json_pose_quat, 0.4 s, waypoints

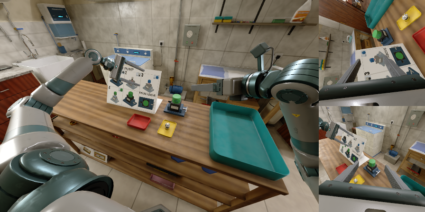R 573 74 1160, 54 69 -48, 75 -65 -9, 97. L 622 463 1097, 64 -56 -53, -64 0 -77, 85. Camera 129 44 1383, 67 38 -63, 49 -87 0
{"right": {"position": [0.573, 0.074, 1.160], "rotation": [0.248, -0.792, -0.336, -0.445], "gripper": 0.097}, "left": {"position": [0.622, 0.463, 1.097], "rotation": [0.100, -0.525, 0.699, -0.475], "gripper": 0.085}}

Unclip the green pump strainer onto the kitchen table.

{"right": {"position": [0.625, 0.144, 1.113], "rotation": [0.152, -0.872, -0.224, -0.408], "gripper": 0.090}, "left": {"position": [0.638, 0.440, 1.106], "rotation": [0.168, -0.445, 0.793, -0.381], "gripper": 0.075}}
